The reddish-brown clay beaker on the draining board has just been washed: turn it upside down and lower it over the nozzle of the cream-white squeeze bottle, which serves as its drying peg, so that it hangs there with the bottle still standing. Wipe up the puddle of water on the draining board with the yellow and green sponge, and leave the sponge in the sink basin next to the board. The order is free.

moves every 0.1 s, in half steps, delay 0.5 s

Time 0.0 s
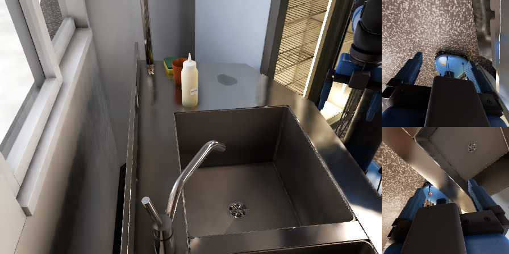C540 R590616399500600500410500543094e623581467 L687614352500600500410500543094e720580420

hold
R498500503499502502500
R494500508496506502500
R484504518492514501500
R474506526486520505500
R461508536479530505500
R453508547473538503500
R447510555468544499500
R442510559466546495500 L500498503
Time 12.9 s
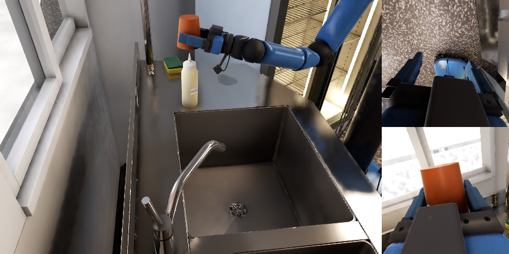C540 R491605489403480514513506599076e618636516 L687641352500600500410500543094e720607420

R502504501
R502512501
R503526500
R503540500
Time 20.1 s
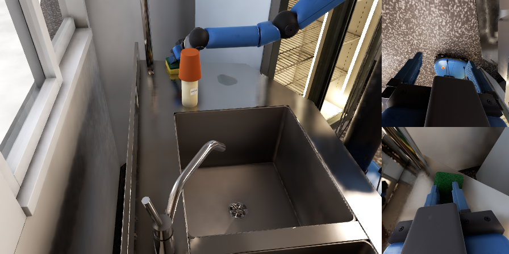C540 R482662552458568560582500558030e585613526 L687641352500600500410500543094e720607420

R567504472
R566504474498502499500
R563504474
R555504479500500497500
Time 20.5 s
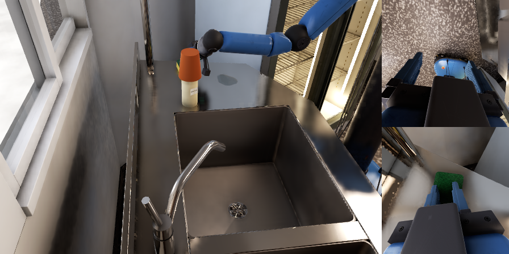C540 R495662546457568560582501558030e597625525 L687641352500600500410500543094e720607420

R546504481
R531502488
R520502493498502499540
R511496495498502499540
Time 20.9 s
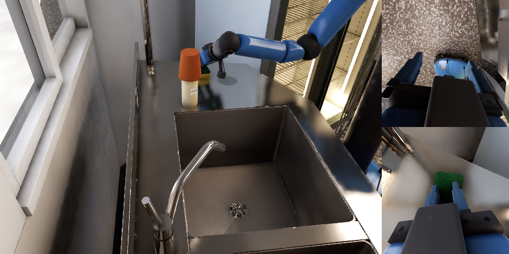C540 R509662541458569559582501557030e609633524 L687641352500600500410500543094e720607420

R506486499500504497540
R504474498500514497540
R502466497498524499540
R504474495498532499538
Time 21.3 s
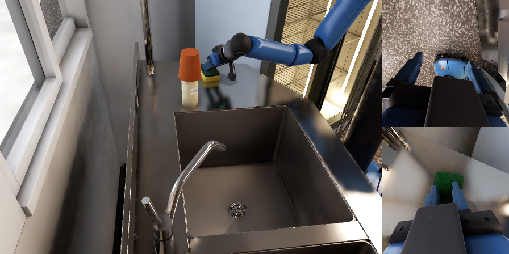C540 R517662537458569559582501558030e617637524 L687641352500600500410500543094e720607420

R505484496498536499500
R504492498498528499500
R501496498498518499500
hold
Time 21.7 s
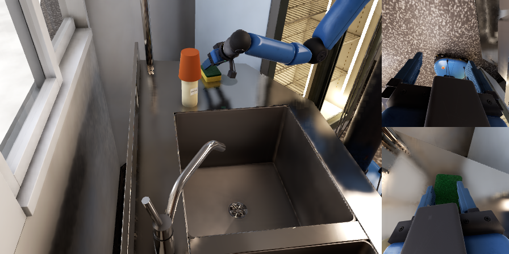C540 R519658537464570561586500551056e616636523 L687641352500600500410500543094e720607420

R503498500500502500500
R503500500
hold
R500502500
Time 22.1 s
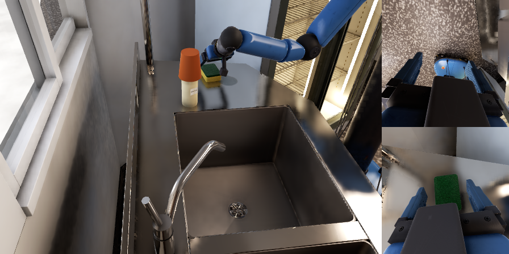C540 R519655536479571567595500531086e607631520 L687641352500600500410500543094e720607420

R499508502503500502500
R499514502506500502500
R499526502509500501500
R499536502512500504500
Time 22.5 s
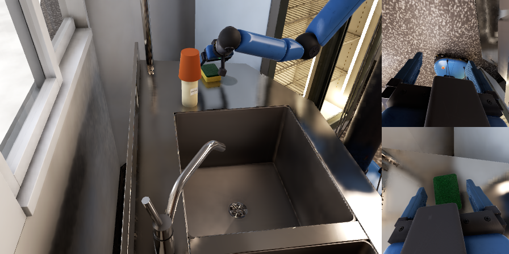C540 R520655536480571567596500528086e606630519 L687641352500600500410500543094e720607420

R500538500509500504500
R500530500504500501462
R499520502502500501500
R499512502
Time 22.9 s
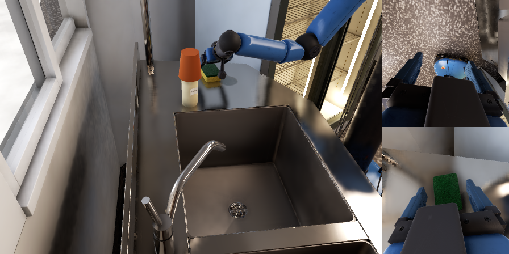C540 R519657536480569570596500528086e606630519 L687641352500600500410500543094e720607420

R500506500
hold
hold
hold
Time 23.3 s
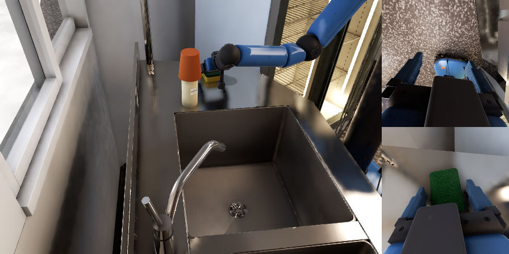C540 R519665536479564574596500528086e607631518 L687641352500600500410500543094e720607420

hold
hold
R507506498
R513508492
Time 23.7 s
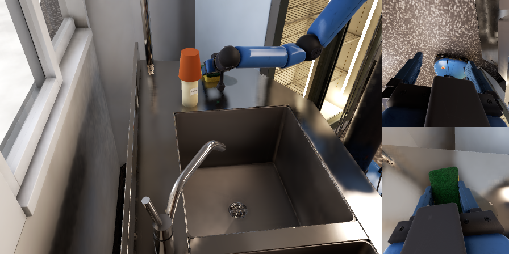C540 R519666536478564574596500528050e607631518 L687641352500600500410500543094e720607420

R521508485
R529506481500502497500
R539506474
R549506467500502500500
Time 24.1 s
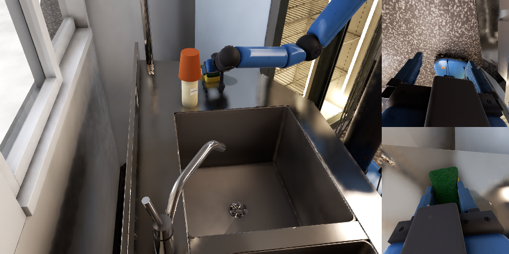C540 R519666536478564574596500528050e607631518 L687641352500600500410500543094e720607420

R553504465
R555504469
R553504482
R548504495500498497500
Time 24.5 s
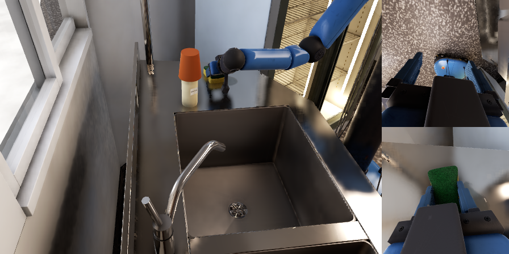C540 R524666533479564574596500527050e610633518 L687641352500600500410500543094e720607420

R538504513500496497500
R524504525500494497500
R502504534500492500500
R486504537500492500500
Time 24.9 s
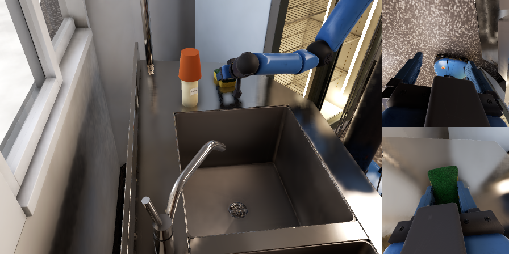C540 R535667526478564574596501527050e618636517 L687641352500600500410500543094e720607420

R482504529501492498500
R483504520501494498500
R490496510
R496486499498496499500
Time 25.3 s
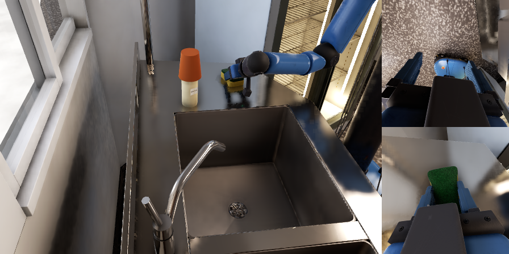C540 R541667528476564573595500531050e626640520 L687641352500600500410500543094e720607420

R496474485500490497500
R498466469500486497500
R498464452499478494500
R498468439499470492500
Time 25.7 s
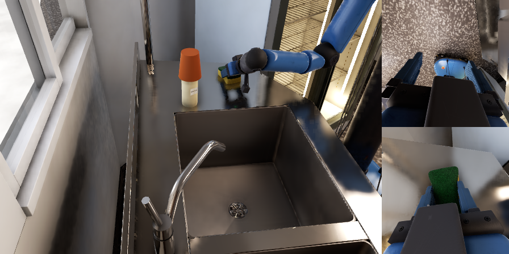C540 R538666533472564572593500536050e627641522 L687641352500600500410500543094e720607420

R497476440499472492500 L500500500
R497484450499476494500
R496492468498482496500
R499496482500490497500
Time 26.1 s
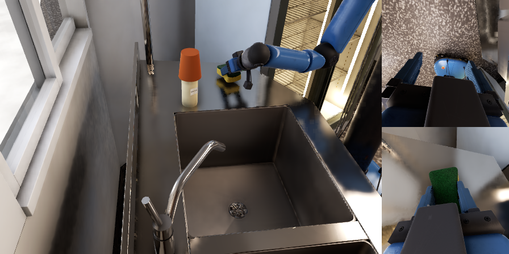C540 R537661528468565569590498544050e627641521 L687641352500600500410500543094e720607420

hold
R501498498
hold
hold
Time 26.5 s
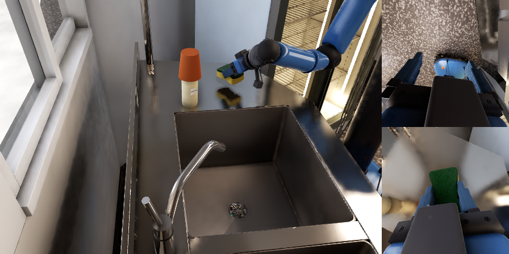C540 R537656516458568561579494561050e627640519 L687641352500600500410500543094e720607420

R499498492498496499500
R499496482500490497500
R499494467500484497500
R500492453499476494500
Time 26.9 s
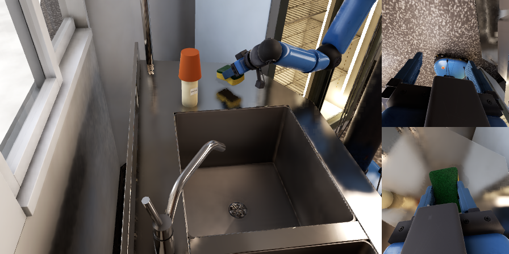C540 R537656515457568559577493563050e627640518 L687641352500600500410500543094e720607420

R501490431499468492500
R501488414497460490500
R505488402495452489500
R508492394495448489500
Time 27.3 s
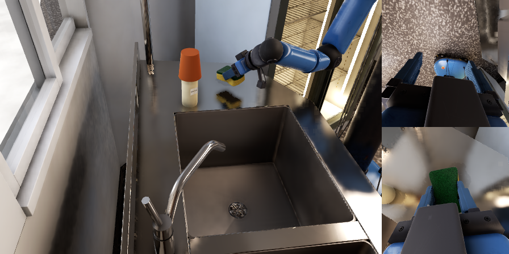C540 R536655512455569557574493567050e627640518 L687641352500600500410500543094e720607420

R512500389494448488500
R514508393492448484500
R512520405488452479500
R511534417488456476500
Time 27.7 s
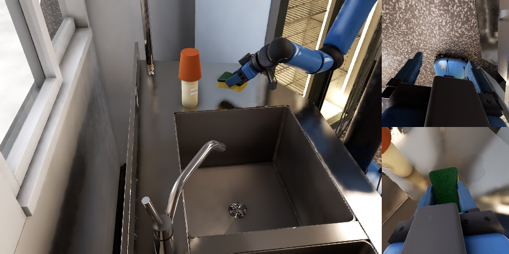C540 R536653495446573542553490584050e628640515 L687641352500600500410500543094e720607420

R513556435490460473500
R514572451492464470500
R522586467498466469500
R531596481501466468500
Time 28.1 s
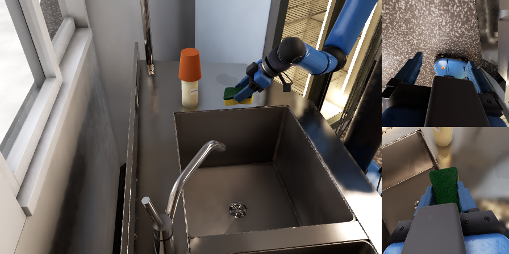C540 R539654471443580516514491599050e628639511 L687641352500600500410500543094e720607420

R537600490504468471500
R541598498506470475500
R543596502507472478500
R542596504507472480500
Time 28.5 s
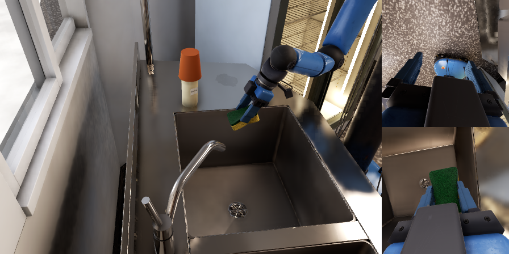C540 R542667458459591496484497599050e625637509 L687641352500600500410500543094e720607420

R541596505509474481500
R538596506509476484500
R532590506507480488500
R528586506507484490500
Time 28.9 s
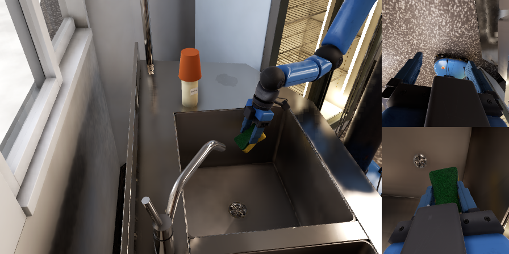C540 R551689456481598493460499592050e624637510 L687641352500600500410500543094e720607420

R521576505506488492500
R515566503504492495500
R508554503501496498500
R503542502501498498500
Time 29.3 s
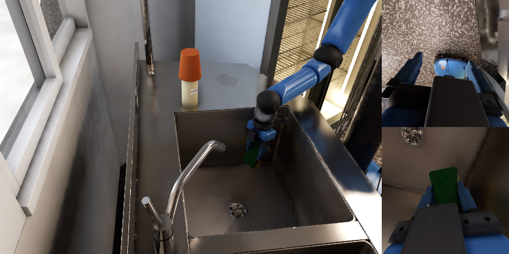C540 R559711457495600497443500582050e623636508 L687641352500600500410500543094e720607420

R502526501
R502514501
R502506501
hold
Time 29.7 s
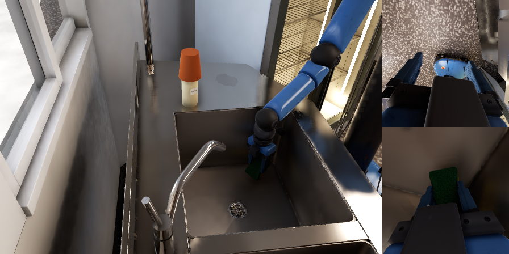C540 R564728458501600501436500577050e618633504 L687641352500600500410500543094e720607420

hold
R502500501500500500536
hold
hold
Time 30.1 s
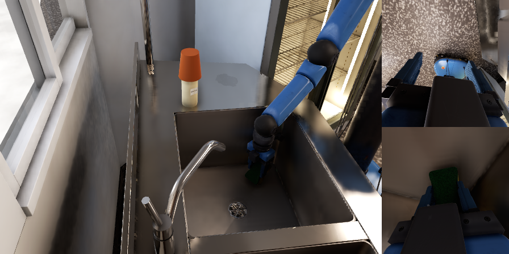C540 R564733458501600501436500577050e613628499 L687641352500600500410500543094e720607420

hold
hold
hold
R500498500
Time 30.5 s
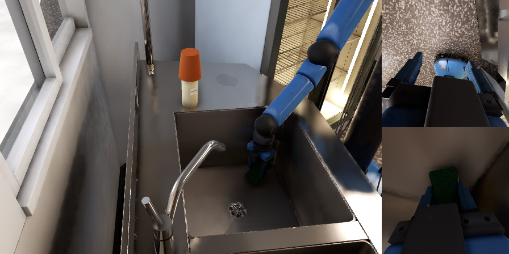C540 R564733458501600501436500577050e613628499 L687641352500600500410500543094e720607420

R498490499
R498480499
R497462500
R496442499
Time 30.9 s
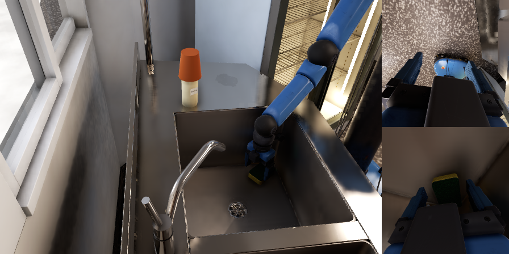C540 R564733458501600501436500577086e613628499 L687641352500600500410500543094e720607420

R494422498
R491410499
R491402499499500502500
R492398497496500505500
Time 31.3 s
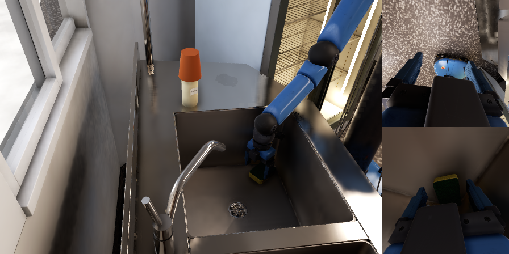C540 R564730458501600501436500577086e615630501 L687641352500600500410500543094e720607420

R494398498495502506500
R497398498492502507500
R498398499490500510500
R503400500492498511500
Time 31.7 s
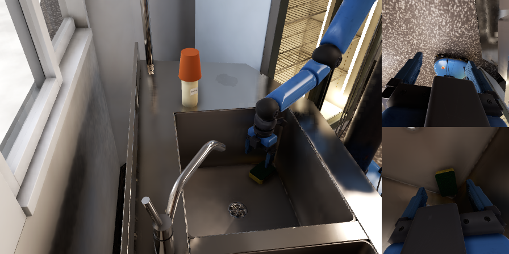C540 R562712457501600501436500577086e621635506 L687641352500600500410500543094e720607420

R503400500491498513500
R504404498489500512500
R504418501490500510500
R503436500493500510500
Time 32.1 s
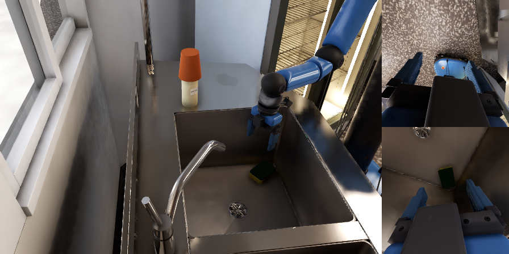C540 R561689457495600495437500577086e625637509 L687641352500600500410500543094e720607420

R503456500495500506500
R501474498498500503500
R500488500499500502500
hold
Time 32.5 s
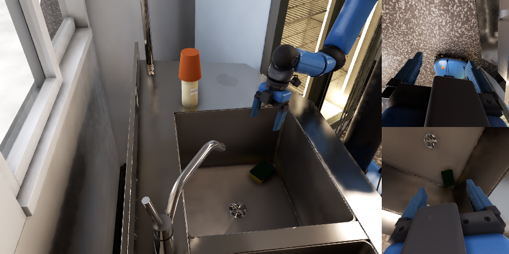C540 R562668457486598488436500577086e628639512 L687641352500600500410500543094e720607420

hold
hold
hold
hold
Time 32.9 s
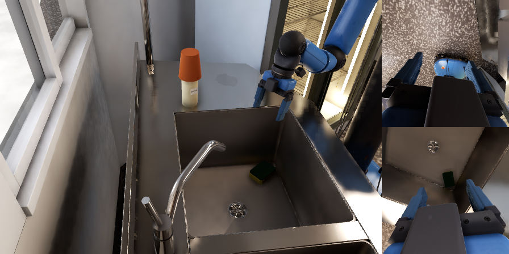C540 R562660457481597485436500577086e628639511 L687641352500600500410500543094e720607420

hold
hold
hold
hold
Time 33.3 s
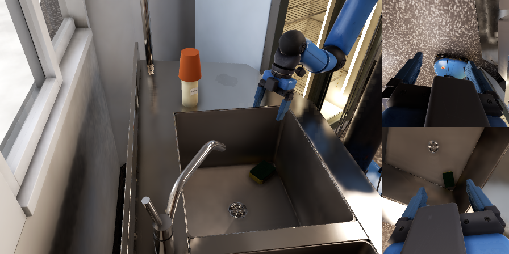C540 R562660457481597484436500577086e628639512 L687641352500600500410500543094e720607420

hold
hold
hold
hold
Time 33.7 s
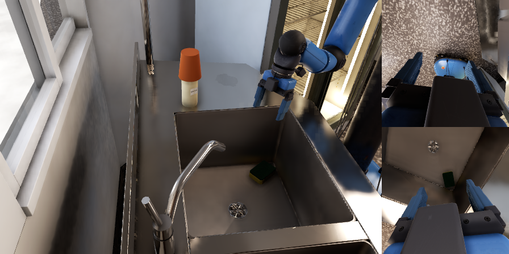C540 R562660457481597484436500577086e628639512 L687641352500600500410500543094e720607420

hold
hold
hold
hold
